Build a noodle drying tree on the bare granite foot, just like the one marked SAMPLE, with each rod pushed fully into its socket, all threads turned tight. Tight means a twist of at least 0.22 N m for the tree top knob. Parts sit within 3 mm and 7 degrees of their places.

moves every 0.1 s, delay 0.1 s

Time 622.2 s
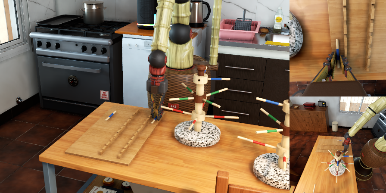C522 R517691657500600500406500535017e535534712

Re501506504
R500502501499500501492
hold
hold
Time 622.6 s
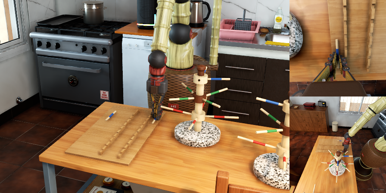C522 R517691657500600500406500535009e535535712

R499501501500500500500
hold
hold
hold
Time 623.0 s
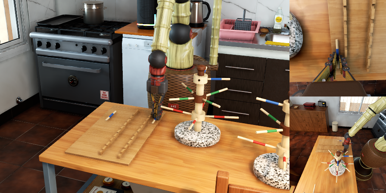C522 R517691657500600500406500535008e535535712

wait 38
R499497501
R499491501
R500479501500499500500
R501464501500497500500
R501457499500492500500
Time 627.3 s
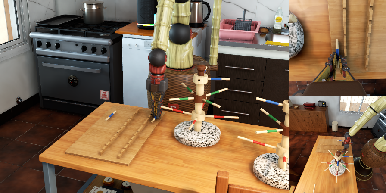C522 R517688657500600500406500535008e536533715

R502460497501486500500
R502465495503482500500
R502468494503480500500
R503468494502480500500
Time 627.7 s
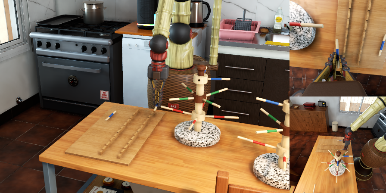C522 R518672656500600501402499518008e539526723

R503467495502481500500
R502467495502481500500
R502468494502481500500
R503470493502480500500
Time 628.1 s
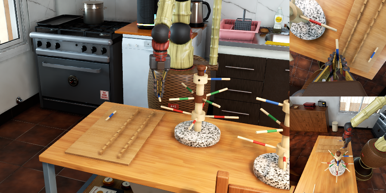C522 R519661653499600503400499493008e542522727

R504471492502480501500
R505471491502481501500
R505472489502481501500
R506473488502481500500
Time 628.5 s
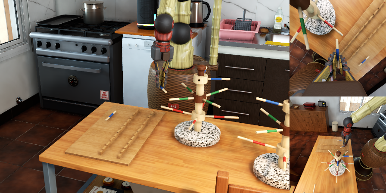C522 R520647649496600505408499462008e544519730

R506474486502481500500
R507475484501481501500
R508476482501480501500
R509477482501480501500
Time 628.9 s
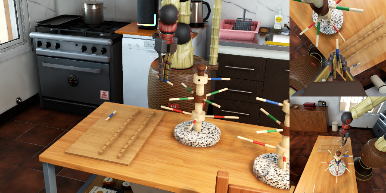C522 R523637643494600506422499438008e546518729

R509478481501481501500
R509478480501481501500
R509478480501481501500
R508480482501482501500
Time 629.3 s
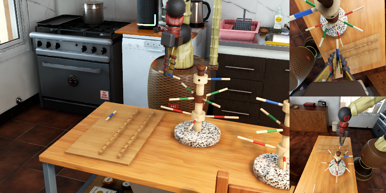C522 R527628634490599506442499418008e547518726

R507482484501484501500
R508489487500489501500
R510497491500493500500
R511503495500497500500
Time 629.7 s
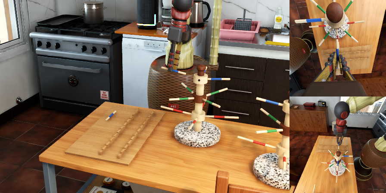C522 R531621627488599505462500408008e549518723

R509504497
R505503499
R503502500
hold
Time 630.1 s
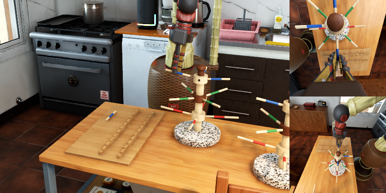C522 R535623625487599505464500407008e550519720

hold
R500499501
hold
hold
R501498501
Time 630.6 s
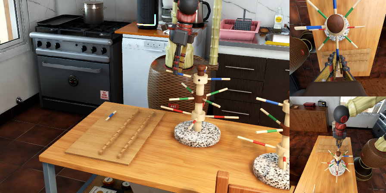C522 R535624624487599505464500407008e550519720

R503498500500499500500
R505499499
R506500499
R506500499
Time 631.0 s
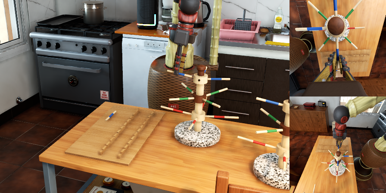C522 R536624624487599505465500406008e551520720

R506499499
R507499499
R509500498
R508500498
